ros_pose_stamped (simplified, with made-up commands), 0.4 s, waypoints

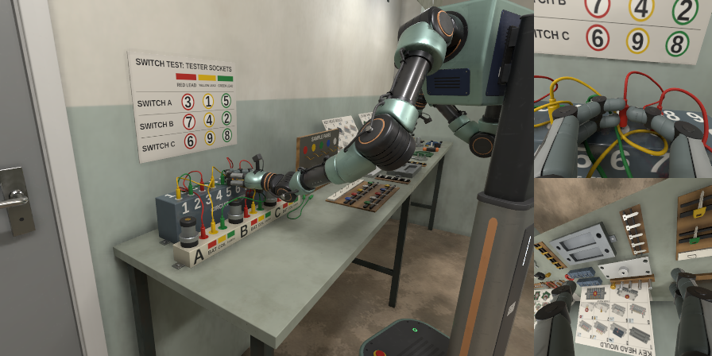R 426 -294 224, 42 -15 -89, -5 98 -19, 126, tips 0 -75 146, 12 74 147, -12 74 147. L 491 567 152, 93 35 2, 35 -93 2, 4, tips 0 13 129, 12 -5 131, -12 -11 131. Base. Camera -402 1021 420, 80 -54 -28, -56 -83 1
right_pose: {position: {x: 0.4255, y: -0.2941, z: 0.2240}, orientation: {x: -0.048, y: 0.972, z: -0.089, w: 0.213}}
right_gripper: {position: 0.1261}
right_thumb: {thumb_x: 0.0000, thumb_y: -0.0749, thumb_z: 0.1456}
right_index: {index_x: 0.0115, index_y: 0.0737, index_z: 0.1467}
right_middle: {middle_x: -0.0115, middle_y: 0.0737, middle_z: 0.1467}
left_pose: {position: {x: 0.4910, y: 0.5672, z: 0.1517}, orientation: {x: -0.687, y: -0.133, z: -0.704, w: 0.122}}
left_gripper: {position: 0.0040}
left_thumb: {thumb_x: 0.0000, thumb_y: 0.0130, thumb_z: 0.1293}
left_index: {index_x: 0.0115, index_y: -0.0055, index_z: 0.1307}
left_middle: {middle_x: -0.0115, middle_y: -0.0107, middle_z: 0.1309}
base: {forward: 0.0000, left: 0.0000, turn_left: 0.000}

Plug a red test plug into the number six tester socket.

right_pose: {position: {x: 0.4259, y: -0.2938, z: 0.2237}, orientation: {x: -0.048, y: 0.972, z: -0.089, w: 0.212}}
right_index: {index_x: 0.0115, index_y: 0.0736, index_z: 0.1467}
right_middle: {middle_x: -0.0115, middle_y: 0.0736, middle_z: 0.1467}
left_pose: {position: {x: 0.4887, y: 0.5662, z: 0.1303}, orientation: {x: -0.693, y: -0.136, z: -0.698, w: 0.120}}
left_gripper: {position: 0.0000}
left_thumb: {thumb_x: 0.0000, thumb_y: 0.0053, thumb_z: 0.1254}
left_index: {index_x: 0.0115, index_y: 0.0004, index_z: 0.1276}
left_middle: {middle_x: -0.0115, middle_y: -0.0037, middle_z: 0.1279}
base: {forward: -0.0001, left: 0.0001, turn_left: 0.000}
